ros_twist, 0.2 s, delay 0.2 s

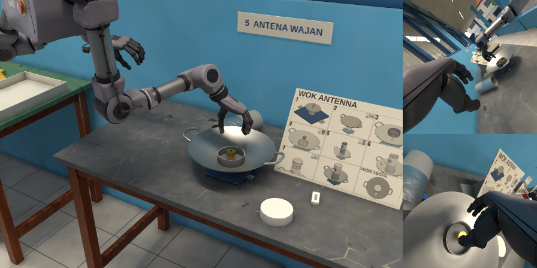R 449 -299 933, -11 -3 -99, 86 -50 -8, 61, tips 15 10 124, 24 87 126, 5 86 126, -14 84 122, -36 85 110. L 356 172 1069, 39 -38 -84, -27 82 -50, 49, tips 15 -15 124, 23 -79 125, 5 -79 125, -14 -79 122, -35 -80 109. Base. Camera -457 -1244 1642, 55 68 -49, 77 -64 -2

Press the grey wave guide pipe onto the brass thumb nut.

right_twist: {linear: {x: 0.055, y: 0.044, z: 0.053}, angular: {x: 0.01, y: 0.25, z: 0.88}}
right_gripper: {position: 0.094}
right_thumb: {thumb_x: -0.001, thumb_y: -0.039, thumb_z: 0.000}
right_index: {index_x: 0.002, index_y: 0.018, index_z: 0.000}
right_middle: {middle_x: 0.000, middle_y: 0.035, middle_z: 0.000}
right_ring: {ring_x: -0.003, ring_y: 0.032, ring_z: 0.001}
right_little: {little_x: -0.004, little_y: 0.028, little_z: -0.011}
left_twist: {linear: {x: 0.000, y: 0.000, z: 0.000}, angular: {x: 0.00, y: 0.00, z: 0.00}}
left_gripper: {position: 0.050}
left_thumb: {thumb_x: 0.000, thumb_y: 0.000, thumb_z: 0.000}
left_index: {index_x: 0.000, index_y: 0.000, index_z: 0.000}
left_middle: {middle_x: 0.000, middle_y: 0.000, middle_z: 0.000}
left_ring: {ring_x: 0.000, ring_y: 0.000, ring_z: 0.000}
left_little: {little_x: 0.000, little_y: 0.000, little_z: 0.000}
cmd_vel: {linear: {x: 0.000, y: 0.000}, angular: {z: 0.00}}
